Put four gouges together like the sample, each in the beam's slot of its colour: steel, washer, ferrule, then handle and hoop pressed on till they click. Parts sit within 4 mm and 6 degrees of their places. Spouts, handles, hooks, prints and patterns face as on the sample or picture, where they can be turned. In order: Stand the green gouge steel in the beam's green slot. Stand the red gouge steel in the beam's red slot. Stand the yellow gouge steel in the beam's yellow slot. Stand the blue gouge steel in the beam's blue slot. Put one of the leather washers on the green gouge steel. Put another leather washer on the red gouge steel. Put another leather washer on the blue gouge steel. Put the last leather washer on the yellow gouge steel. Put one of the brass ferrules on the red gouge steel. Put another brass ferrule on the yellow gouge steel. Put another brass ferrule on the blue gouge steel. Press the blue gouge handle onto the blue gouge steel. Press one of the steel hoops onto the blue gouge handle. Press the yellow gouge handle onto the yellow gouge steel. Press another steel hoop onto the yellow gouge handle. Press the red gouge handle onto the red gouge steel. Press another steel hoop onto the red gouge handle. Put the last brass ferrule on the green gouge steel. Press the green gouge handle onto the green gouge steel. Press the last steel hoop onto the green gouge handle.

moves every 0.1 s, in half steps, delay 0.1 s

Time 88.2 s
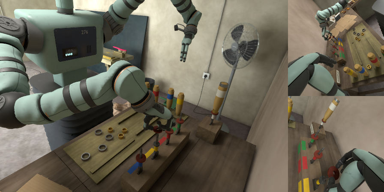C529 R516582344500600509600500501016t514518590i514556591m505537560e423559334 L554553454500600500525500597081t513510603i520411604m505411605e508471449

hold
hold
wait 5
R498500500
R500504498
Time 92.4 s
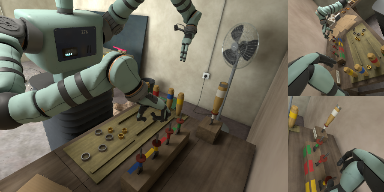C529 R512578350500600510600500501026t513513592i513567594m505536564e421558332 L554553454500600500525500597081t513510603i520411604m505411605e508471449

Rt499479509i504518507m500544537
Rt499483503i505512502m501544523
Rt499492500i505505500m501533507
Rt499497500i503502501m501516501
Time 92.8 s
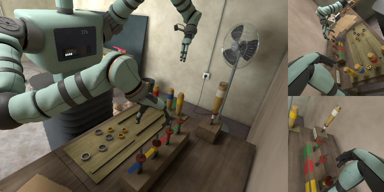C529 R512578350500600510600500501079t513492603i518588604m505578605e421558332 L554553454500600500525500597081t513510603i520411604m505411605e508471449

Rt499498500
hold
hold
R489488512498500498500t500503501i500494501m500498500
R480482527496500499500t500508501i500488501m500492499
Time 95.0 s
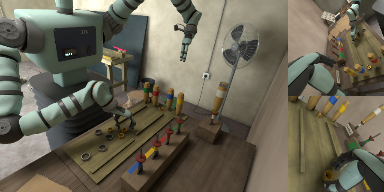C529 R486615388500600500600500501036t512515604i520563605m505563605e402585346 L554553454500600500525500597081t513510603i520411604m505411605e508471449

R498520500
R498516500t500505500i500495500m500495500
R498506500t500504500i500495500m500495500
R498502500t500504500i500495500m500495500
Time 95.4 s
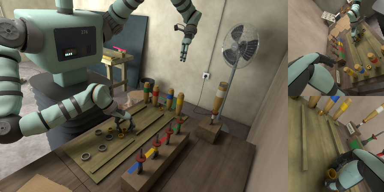C529 R486618388500600500600500501027t513519604i520559605m505559605e401586346 L554553454500600500525500597081t513510603i520411604m505411605e508471449

Rt500504500i500495500m500495500
Rt500504500i500495500m500495500
Rt500499500i500497500m500495500
Rt500503499i500499499m500499499
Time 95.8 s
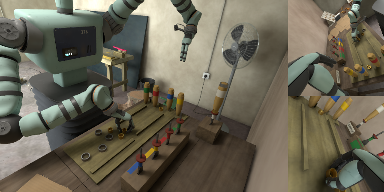C529 R486619388501600500600499501019t513522605i520554606m505553606e401586347 L554553454500600500525500597081t513510603i520411604m505411605e508471449

Rt501508498i500498499m500498498
R498494500t501513497i499496499m500497498
R498478500
R500456498i499494498m500495498
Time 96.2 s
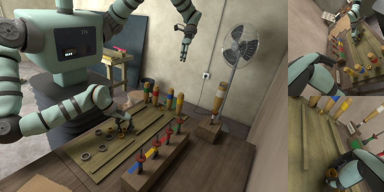C529 R486619388500600500600500501017t513524604i520554605m505553605e401586347 L554553454500600500525500597081t513510603i520411604m505411605e508471449

R507430495i499493498
R518412487
R535404475i499494498
R552404465
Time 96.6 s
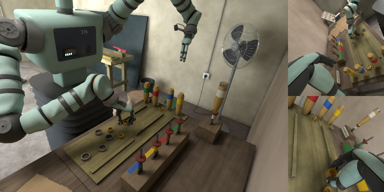C529 R488605387501600500600499501016t513524604i520553605m506552605e407582344 L554553454500600500525500597081t513510603i520411604m505411605e508471449

R564412455
R572422450
R577432445
R581440442
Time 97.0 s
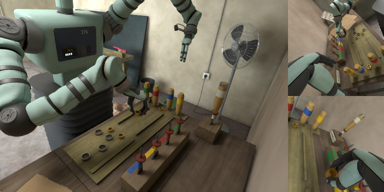C529 R502587377500600500600500501016t513524604i520553605m506552605e420569339 L554553454500600500525500597081t513510603i520411604m505411605e508471449

R581450442
R577464445
R566480452
R551494461
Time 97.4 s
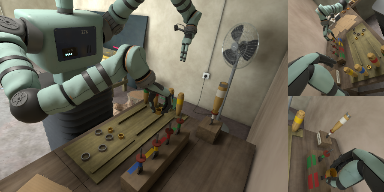C529 R520576365500600500600500501016t513524604i520553605m506552605e432558340 L554553454500600500525500597081t513510603i520411604m505411605e508471449

R529510476
R511518490
R500512498
hold
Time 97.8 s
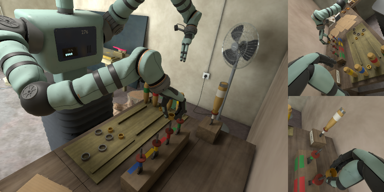C529 R528578359500600500600500501016t513524604i520553605m506552605e436555342 L554553454500600500525500597081t513510603i520411604m505411605e508471449

hold
hold
R497502496504500501500
R497506494508500503500
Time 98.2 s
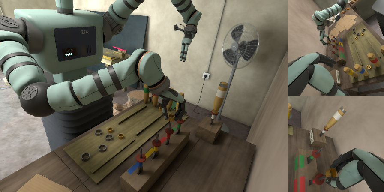C529 R528579359501600500600499501016t513524604i520553605m506552605e436556342 L554553454500600500525500597081t513510603i520411604m505411605e508471449

R497508496
R496508501502500500500
R496512503
R496518501
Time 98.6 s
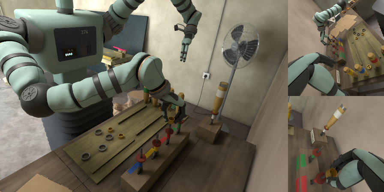C529 R528581359499600504600501501016t513524604i520553605m506552605e436557343 L554553454500600500525500597081t513510603i520411604m505411605e508471449

R498526500
R498532500
R498526502
R496516501
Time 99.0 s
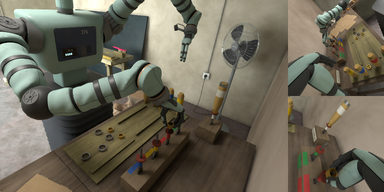C529 R528587359499600504600501501016t513524604i520553605m506552605e435559344 L554553454500600500525500597081t513510603i520411604m505411605e508471449

hold
hold
hold
hold
R498498500t501508498i499496499m499497499
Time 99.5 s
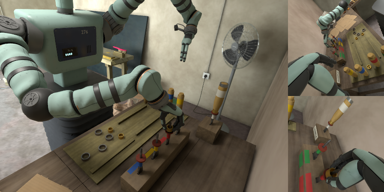C529 R528589359499600504600501501016t513524604i520553605m506552605e434561344 L554553454500600500525500597081t513510603i520411604m505411605e508471449

Rt500503500i500499500m500499500
R498496500t500499500i500501500m500501500
R496490501t500499500i500501500
R496474501t500498500i500502500m500502500
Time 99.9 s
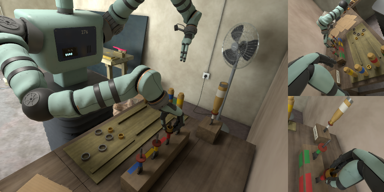C529 R528589359499600504600501501019t513522605i520554605m506553605e434561344 L554553454500600500525500597081t513510603i520411604m505411605e508471449

R496454501t500498500i500502500m500503500
R492432503t500495500i500506500m500507500
R481418509500502500500t500494500i500508500m500508500
R451436523498508500500
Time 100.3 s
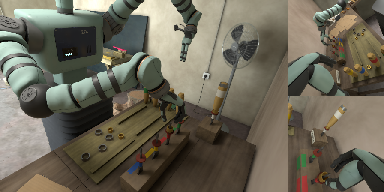C529 R527578359500600504600500501027t512519605i520558605m506558605e435557342 L554553454500600500525500597081t513510603i520411604m505411605e508471449

R418470536498512500500m500504500
R405512541498512500500
R403544542498510500500
R411562541500508500500e439560496
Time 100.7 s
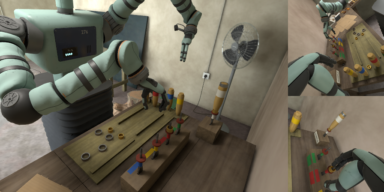C529 R511575367501600502600500493035t512516605i520563605m506564605e428558337 L554553454500600500525500597081t513510603i520411604m505411605e508471449

R416574538500508500500e438564507
R422582537498508502500e437562513
R428584534498508502500
R439584529500506502500
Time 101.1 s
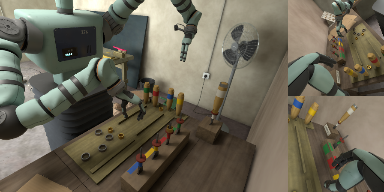C529 R493592375501600500599499487035t512516605i520564605m506564605e414571337 L554553454500600500525500597081t513510603i520411604m505411605e508471449

R449584523500504500500
R464574517
R479560511
R490544503
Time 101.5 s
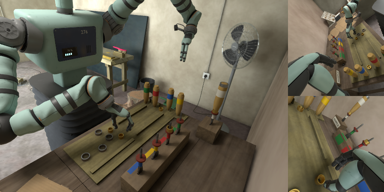C529 R483611379501600500599499484036t512516605i520564605m506564605e399583342 L553553454500600500525500597081t513510603i520411604m505411605e508471449

R496528501
R498512500
hold
hold
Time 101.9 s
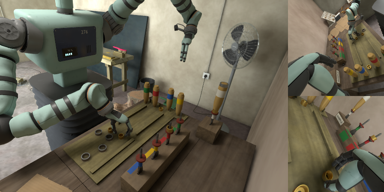C529 R483615379501600500599499484036t512516605i520564605m506564605e398584343 L554553454500600500525500597081t513510603i520411604m505411605e508471449

hold
R498508500500502500500t500506500i500494500m500495500
R498518500
R498516500t500506500i500494500m500495500
R498508500t500505500i500494500m500495500
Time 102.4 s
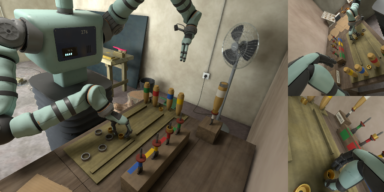C529 R483618379500600500599500483026t512520605i520559606m506560605e397585344 L554553454500600500525500597081t513510603i520411604m505411605e508471449

Rt500505500i500494500m500495500
Rt500504500i500494500m500495500
Rt500499500i500499500m500495500
Rm500495500
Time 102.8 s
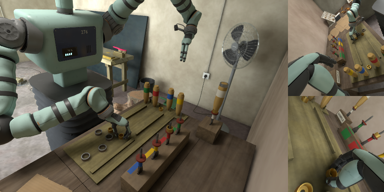C529 R483619379501600500599500483018t512523605i520554606m506555605e397585344 L554553454500600500525500597081t513510603i520411604m505411605e508471449

Rt501506499i499496499m500499500
Rt501512497i499494498m500499498
R498494500t501510498i499495499m500500499
R498480500t500509498m499498499
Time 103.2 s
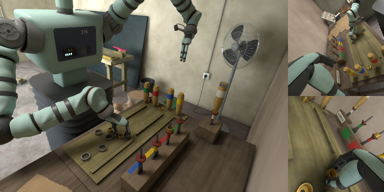C529 R483619379501600500599500483017t513523605i520553606m506553606e397585344 L554553454500600500525500597081t513510603i520411604m505411605e508471449

R500460500i499494499m499497499
R505434495i499494498
R512414486t501508498e537468477
R524406472
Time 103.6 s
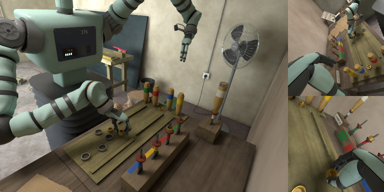C529 R484611379501600500599499483016t512524605i520553606m505554605e399583342 L554553454500600500525500597081t513510603i520411604m505411605e508471449

R536404457
R547412445t501510497i499494498m500496498
R556420440t502511497i499493498
R561428433t502512497
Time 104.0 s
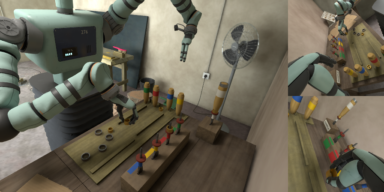C529 R492591370500600500599500483016t512524605i520553606m505553605e409572336 L554553454500600500525500597081t513510603i520411604m505411605e508471449

R563438429
R563450431498500500500
R559462433
R551480443
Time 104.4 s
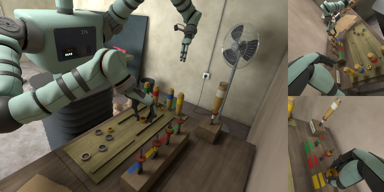C529 R506578355500600500599501484016t512525605i520553606m505553605e419560332 L554553454500600500525500597081t513510603i520411604m505411605e508471449

R540496454
R522510473
R507516491
R500512498
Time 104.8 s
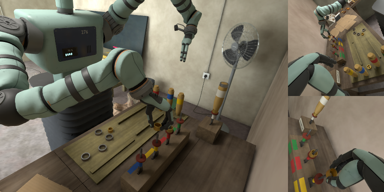C529 R515577345500600500599500483016t512525605i520553606m505553605e424556333 L554553454500600500525500597081t513510603i520411604m505411605e508471449

R496504501
hold
hold
R498500500506500499500
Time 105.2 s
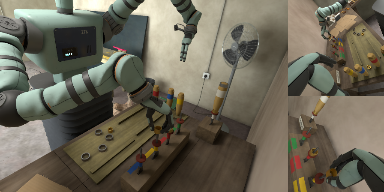C529 R516579344500600500599500483016t512525605i520553606m505553605e424557333 L554553454500600500525500597081t513510603i520411604m505411605e508471449

R500504500512500498500
R498506500510500499500
R498508500
R498514500t500511497i499492498
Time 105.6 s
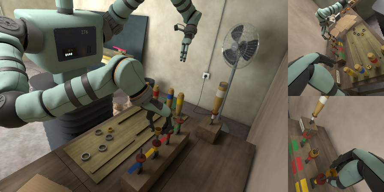C529 R516580344501600506599500483016t512525605i520553606m505553605e423558334 L554553454500600500525500597081t513510603i520411604m505411605e508471449

R496520501
R496526501
R498530502
R498524502
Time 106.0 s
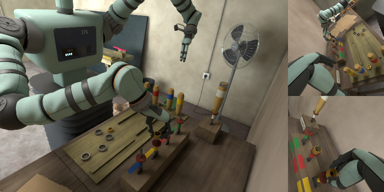C529 R516585344501600506599500483015t511525605i521552606m505553605e422561335 L554553454500600500525500597081t513510603i520411604m505411605e508471449

R498516500
hold
hold
hold
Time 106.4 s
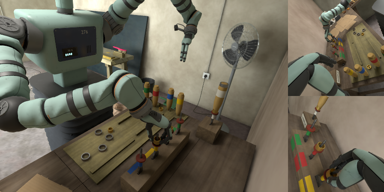C529 R516589344501600506599500483015t511525605i521552606m505554605e422563335 L554553454500600500525500597081t513510603i520411604m505411605e508471449

R498496502 L498496502
R501496504t503511497i498492497 L501496504 B500498500
R503498508 L503498506 B500496500
R503498508 L503498508 B500495500
R505496509 L503496510 B500493500
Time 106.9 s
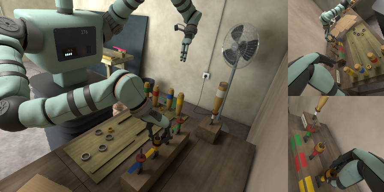C529 R516589345501600506599500483015t512525605i521552605m505553605e422563335 L554553454500600499525501597081t513510603i520411604m505411605e508471449

R508496513 L506496513 B500491500
R508496515 L508496515 B500490500
R510496517 L510496517 B501489500
R513496520 L513496520 B501488500
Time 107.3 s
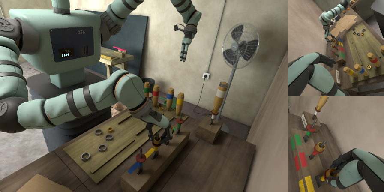C529 R516589345501600506599500483016t512525605i520552605m505553605e422563334 L554553454500600500525500597081t513510603i520411604m505411605e508472448

R515498520 L515496520 B500487500
R515496522 L515496522 B500486500
R513496524 L513496524 B501485500
R516496526t501512497m501497500 L515496524 B501484500
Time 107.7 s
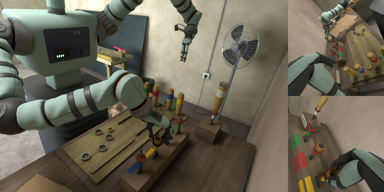C529 R516589345500600506599501483016t512525605i520552605m505553604e422562332 L554553454500600499525501597081t513510603i520411604m505411605e507473448

R517496524 L517496524 B500484501
R517496524500500498500 L517496524 B500484501
R516496526 L516498526 B500484500
R516496526 L516496526 B501484500
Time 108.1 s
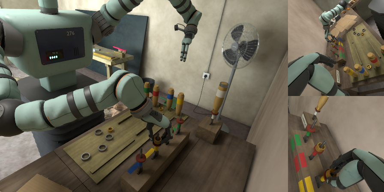C529 R516589345501600506599500483016t512525605i520552605m506554606e422562330 L554553454500600500525500597081t513510603i520411604m505411605e507475447

R515498524 L515496524 B501484500
R515498524 L515498522 B500485500
R515496520 L515496520 B500486500
R513494520 L513494522 B501487500
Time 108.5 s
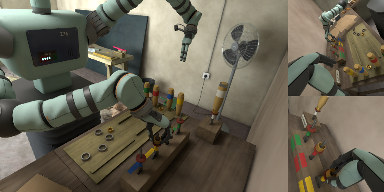C529 R516590345501600506599500483016t512525605i520552605m506554606e422561328 L554553454500600500525500597081t513510603i520411604m505411605e506477446

R511496519 L511496521 B501488500
R510498517 L510498515 B500489500
R508498515 L508498513 B500491500
R506496513 L506496511 B500492500
